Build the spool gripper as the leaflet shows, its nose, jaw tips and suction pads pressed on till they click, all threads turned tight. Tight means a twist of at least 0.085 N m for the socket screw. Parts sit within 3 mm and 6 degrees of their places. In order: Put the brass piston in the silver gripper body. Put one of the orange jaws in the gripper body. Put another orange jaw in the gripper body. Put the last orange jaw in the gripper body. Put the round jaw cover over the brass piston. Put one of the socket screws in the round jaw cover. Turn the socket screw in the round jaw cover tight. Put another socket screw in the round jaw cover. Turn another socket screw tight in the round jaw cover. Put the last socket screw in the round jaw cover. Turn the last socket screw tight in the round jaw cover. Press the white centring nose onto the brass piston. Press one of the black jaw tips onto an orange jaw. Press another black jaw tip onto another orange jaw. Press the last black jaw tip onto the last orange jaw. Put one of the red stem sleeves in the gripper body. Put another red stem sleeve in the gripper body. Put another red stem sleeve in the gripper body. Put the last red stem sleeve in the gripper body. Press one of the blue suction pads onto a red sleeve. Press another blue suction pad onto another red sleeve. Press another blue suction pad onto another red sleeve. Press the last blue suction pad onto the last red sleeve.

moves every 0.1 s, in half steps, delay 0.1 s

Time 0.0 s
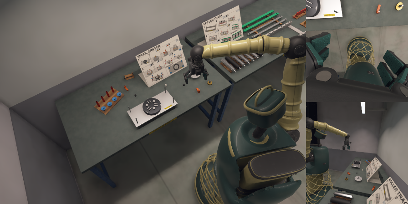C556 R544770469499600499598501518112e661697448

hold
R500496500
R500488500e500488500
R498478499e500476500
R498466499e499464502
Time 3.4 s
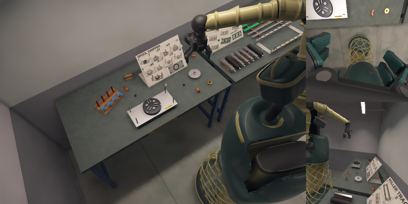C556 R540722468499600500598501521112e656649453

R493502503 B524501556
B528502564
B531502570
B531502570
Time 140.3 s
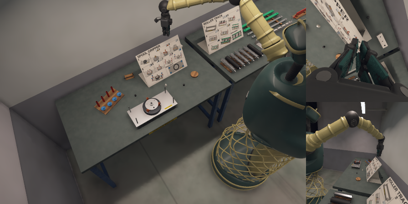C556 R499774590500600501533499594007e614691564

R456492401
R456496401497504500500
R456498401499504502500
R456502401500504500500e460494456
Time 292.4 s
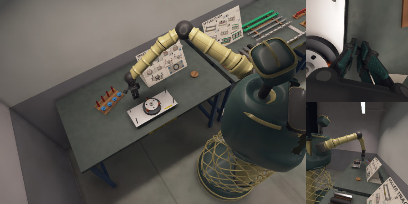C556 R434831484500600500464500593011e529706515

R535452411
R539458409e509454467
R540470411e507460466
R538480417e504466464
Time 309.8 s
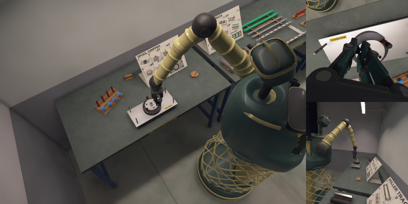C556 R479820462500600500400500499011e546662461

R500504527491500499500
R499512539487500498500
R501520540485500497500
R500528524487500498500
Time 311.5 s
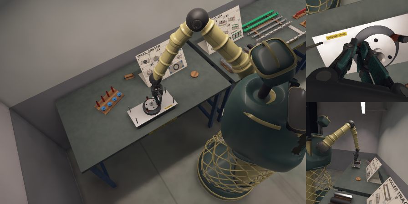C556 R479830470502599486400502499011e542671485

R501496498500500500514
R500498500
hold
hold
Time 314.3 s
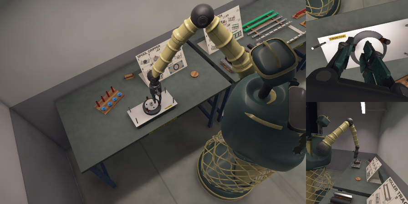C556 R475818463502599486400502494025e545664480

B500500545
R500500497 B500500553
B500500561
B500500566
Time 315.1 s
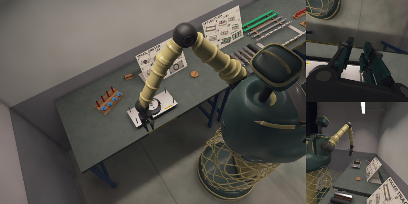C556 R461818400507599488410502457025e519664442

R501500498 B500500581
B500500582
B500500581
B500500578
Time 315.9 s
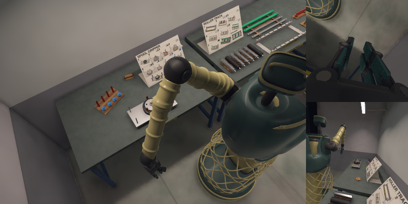C556 R476818327512599493437502422025e510664390

B500500548
R500500503 B500500539
B500500531
B500500522
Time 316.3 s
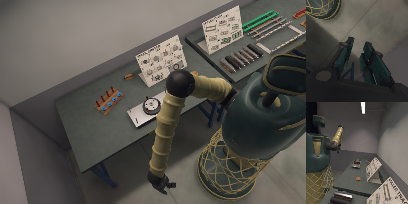C556 R486818309512599494447502415025e512664375

R499498502 B500500512
R498498503 B501500504
B506500500
B512500499
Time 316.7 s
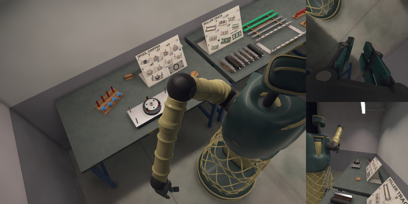C556 R487818306512599494449501414025e511664373

B519500499
B526500500
B533500500
B539500499
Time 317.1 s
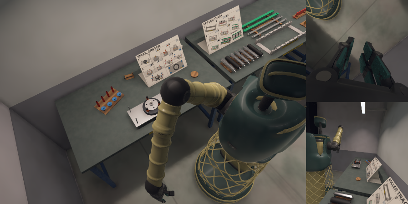C556 R479818299512599494449501414025e503664366

B545500500
B550500500
B554500500
B558500500
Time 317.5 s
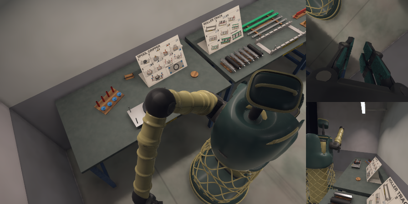C556 R462818285513599494449502414025e486664353

B562500500
B565500500
B567500501
B567500501
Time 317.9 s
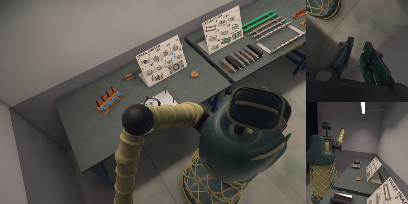C556 R440818268513599494449502414025e465664335

B568500500
B567500500
B567500500
B565500500
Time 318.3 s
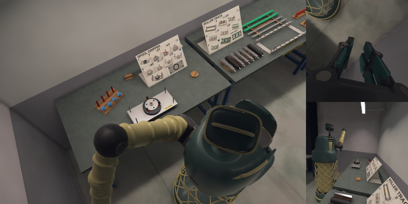C556 R418818250513599494449502414025e442664317

B562500500
B558500501
B554500501
B550500500
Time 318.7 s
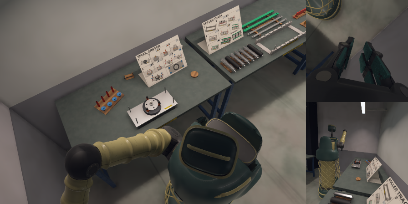C556 R398818233513599494450502414025e422664301

B544500500
B539500500
B533500500
B526500500
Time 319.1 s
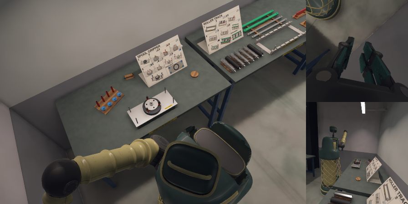C556 R385818222513599495450502414025e409664290

B520500500
B512500500
B505500500
B501500497
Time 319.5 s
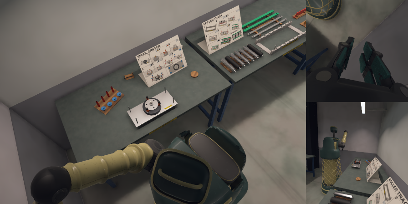C556 R380818219513599495450502414025e404664286

B500500491
B500500484
B500500476
R499500502 B499500469
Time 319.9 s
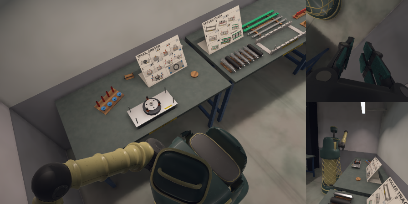C556 R376818225512599494446502416025e403664291

B499500462
B500500456
R499500502 B500500450
B500500444
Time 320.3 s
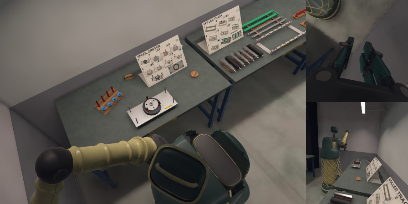C556 R366818245511599492435502424025e402664307

B500500439
B500500433
B500500429
R502500501 B500500425
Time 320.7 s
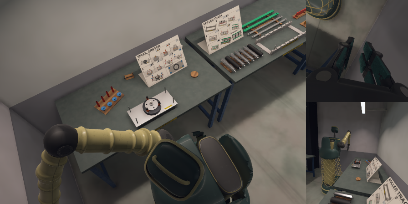C556 R357818276510599490422502438025e404664330

B500500423
B500500421
R500498500 B500500417
B500500416
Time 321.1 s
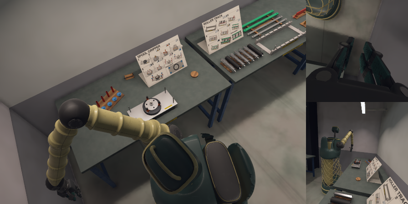C556 R354818316507599488409502458025e412664357

B500500415
B500500415
B500500417
B500500417
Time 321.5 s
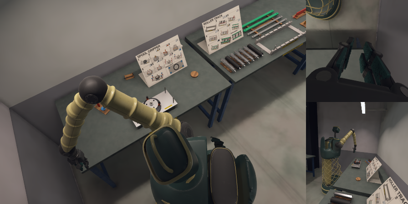C556 R361818358504599487402502483025e428664383

B500500419
B500500421
B500500424
B500500428
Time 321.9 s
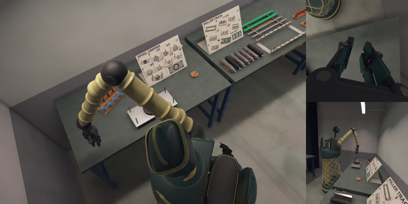C556 R377818395501599486400502507025e448664403

B500500432
B500500435
R500500497 B500500441
B500500447
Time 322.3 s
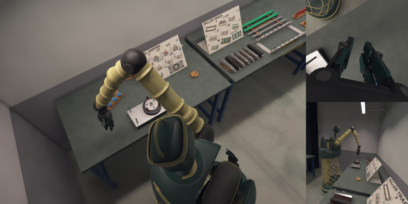C556 R396818421498599486403502526025e468664415

B500500453
B500500459
R498500499 B500500465
B500500472
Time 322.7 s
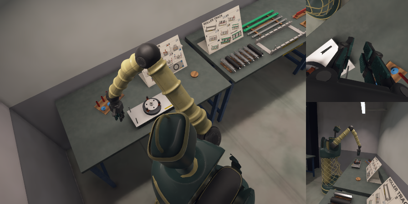C556 R410818434496599487407502537025e479664420

B500500479
B500500487
R497500498
hold
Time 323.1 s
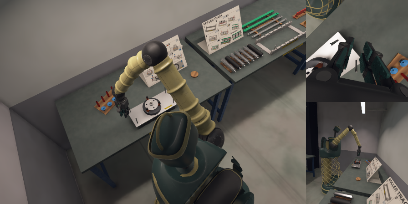C556 R417818440496599487409501542025e486664423

hold
hold
hold
R490502520500508500511
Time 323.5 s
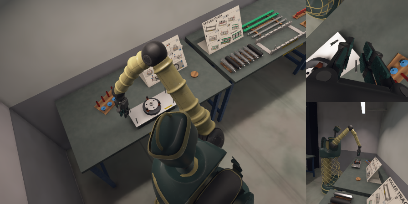C556 R417818440496599487409502542025e486664422

R477506542498518499500
R465512566500538497500
R459516584500554497500
R453514592500562497500
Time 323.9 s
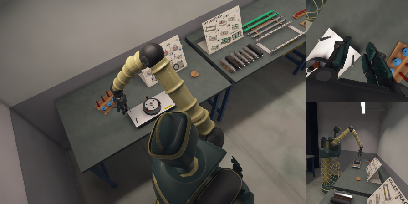C556 R411820451495599487420503560036e483668425

R452514596499566494500e444546502
R450516597501566496500e439548495
R448516596502566497500
R451514595504566495500
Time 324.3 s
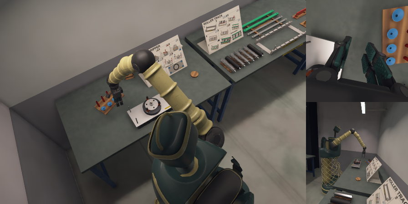C556 R399824474493599490463507593036e469680426

R452514596502566494500
R451516595502564494500
R450518597505566494500
R451516595506566492500
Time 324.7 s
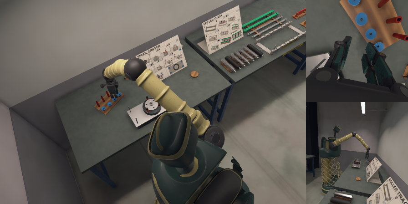C556 R389828496495600494512507599036e456696428

R451514595505564494500
R452516594506562495500e454604516
R455516589507558493500
R462514569506540495500
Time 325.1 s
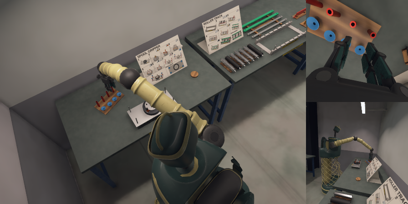C556 R379831516499600498556502583036e447719432

R475510548504520498500
R488502526
hold
hold
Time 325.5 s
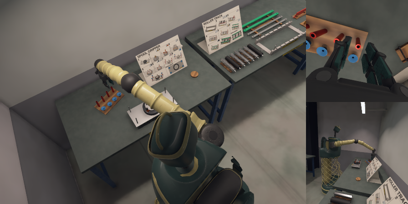C556 R376832523501600500563500578036e446729436

R500500497
hold
R503500502
R503500502
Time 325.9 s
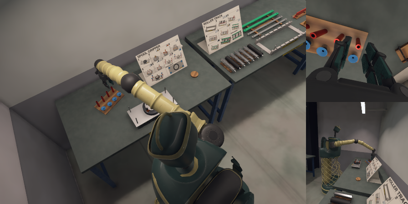C556 R376832523500600500563500578036e446729436

hold
R502502501
hold
R500500500
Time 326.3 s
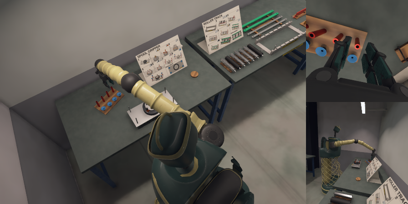C556 R376833523500600500563500578036e446729436

hold
R501502498
R501514498
R504528498
R504538498
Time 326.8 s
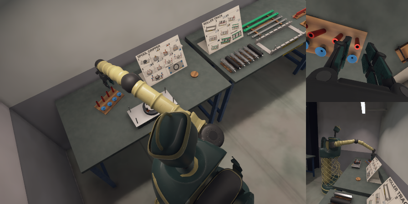C556 R376835523500600500563500578036e446730437

R503538500
R500534500
R500528500
hold
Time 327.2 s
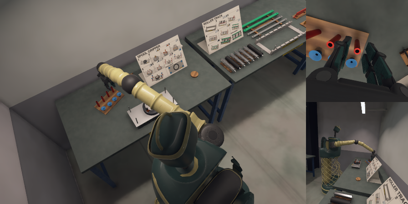C556 R377842523500600500563500578036e446734438

R498502499
R500498497502500501464
hold
R500498500
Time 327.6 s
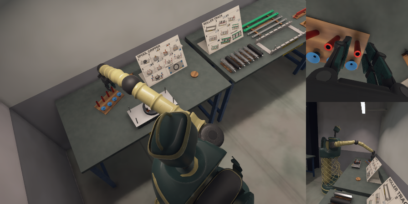C556 R377844523500600501563500578026e445734438

hold
hold
hold
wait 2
R498498499
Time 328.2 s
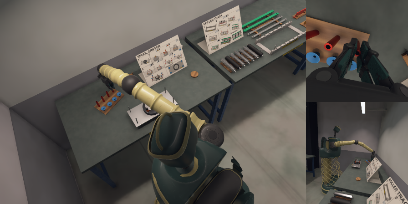C556 R377844523500600501563500578011e445734438

hold
hold
R500496497
R500476497
R507454497
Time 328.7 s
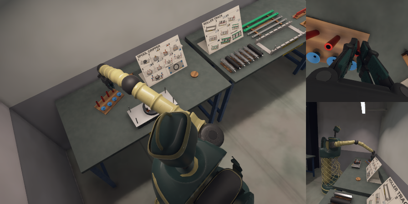C556 R377843523500600501563499578011e445733437

R538442495498502499500
R572444493
R595450492500504500500e527398480
R604460489500504500500e532402479
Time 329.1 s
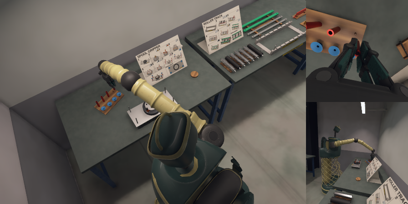C556 R387832522500600500564500577011e450714434

R608468487498504499500e536412484
R609470490e540422489
R610472491500502497500
R611474489500504497500
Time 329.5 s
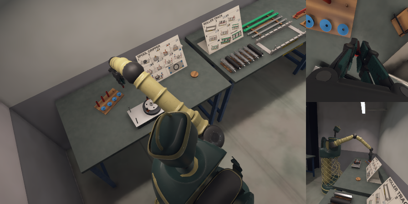C556 R410825519499600500566500575011e459696431

R611474487498504499500
R613474488498504499500
R611476489
R611476489500504497500e550448496
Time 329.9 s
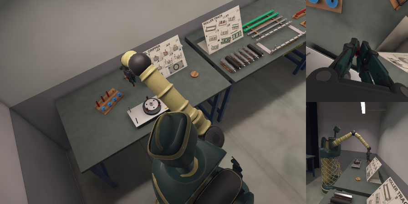C556 R430820516499600500568500574011e467685430

R610478488e551452495
R610478488498504499500e554454497
R613478488e557456499
R611480489500504500500
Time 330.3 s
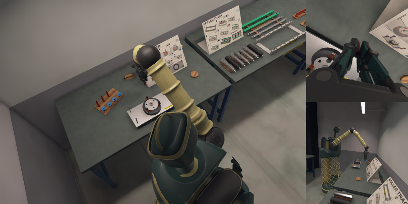C556 R454815514500600500569500572011e480674430

R609480490
R600480488500502497500
R580484491500502497500
R556492494
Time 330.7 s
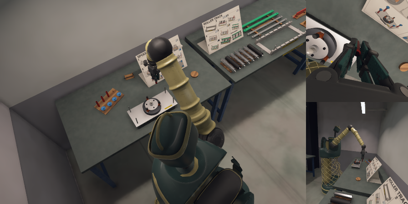C556 R480811511499600500571500570011e496663430

R530496497
hold
R500498500
hold
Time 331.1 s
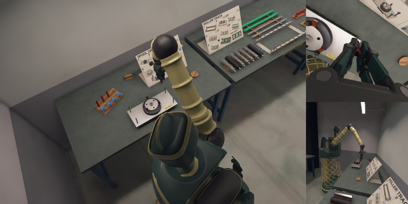C556 R485810510500600500571500570011e498662430

R501500498
R507500490
R514502481
R521504471
